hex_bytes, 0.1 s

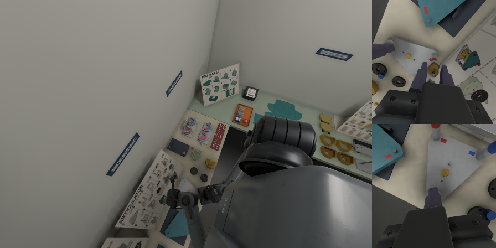R 75 976 -28, -40 92 -7, -18 0 98, 0. L -59 908 -26, 0 100 0, -100 0 -5, 31. Base. Camera 1019, 0 88 48, 100 0 0

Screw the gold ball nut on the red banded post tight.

800800800800800800FFF800800800800800800FFF800800800
